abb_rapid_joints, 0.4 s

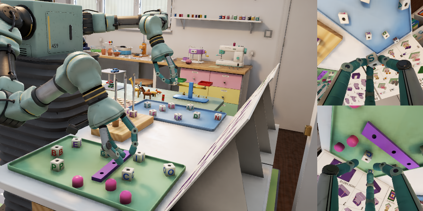R joints 38 31 -9 93 75 -117 -50, 618 -360 68, 49 8 -87, -16 99 0, 33, tips 0 -39 147, 15 8 146, -15 9 147. L joints 97 40 -96 119 91 -89 8, 542 129 178, 49 -10 -87, 21 98 0, 22, tips 0 30 148, 11 -7 148, -11 -7 148. Torso joints 343. Base. Camera 959 -946 395, -38 88 -28, 91 41 5
T_ROB_R: MoveAbsJ [38.0,30.7,-9.3,92.6,74.8,-116.6,-49.6], vmax, fine, tool0;
T_ROB_R: g_MoveTo 32.9;
T_ROB_R: Set_thumb [0.0,-39.3,146.7];
T_ROB_R: Set_index [14.9,8.2,146.5];
T_ROB_R: Set_middle [-14.7,8.6,146.7];
T_ROB_L: MoveAbsJ [96.6,40.0,-96.3,118.7,90.9,-88.5,7.6], vmax, fine, tool0;
T_ROB_L: g_MoveTo 21.6;
T_ROB_L: Set_thumb [0.0,30.0,147.6];
T_ROB_L: Set_index [11.1,-7.4,148.1];
T_ROB_L: Set_middle [-10.9,-7.2,148.1];
Set_torso [343.2];
Set_base [0.0,0.0,0.0];

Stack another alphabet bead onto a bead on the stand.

T_ROB_R: g_MoveTo 32.7;
T_ROB_R: Set_thumb [0.0,-39.1,146.6];
T_ROB_R: Set_index [14.3,8.3,146.4];
T_ROB_R: Set_middle [-13.9,8.7,146.7];
T_ROB_L: MoveAbsJ [111.3,24.5,-99.6,124.4,105.4,-97.6,38.1], vmax, fine, tool0;
T_ROB_L: g_MoveTo 6.8;
T_ROB_L: Set_thumb [0.0,20.6,144.6];
T_ROB_L: Set_index [9.2,-1.0,146.2];
T_ROB_L: Set_middle [-9.4,-1.4,146.5];
